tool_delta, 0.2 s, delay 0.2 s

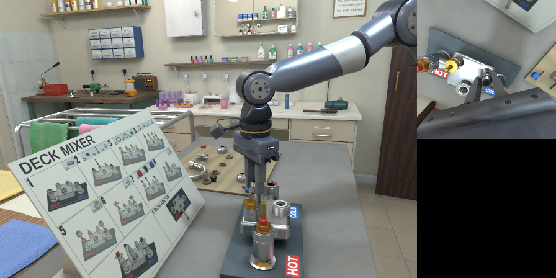R 93 307 650, 0 100 0, -43 0 90, 26. Base. Camera 416, -1 28 96, 100 4 0

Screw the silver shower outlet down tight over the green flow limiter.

R501500500500501602474 B500500500
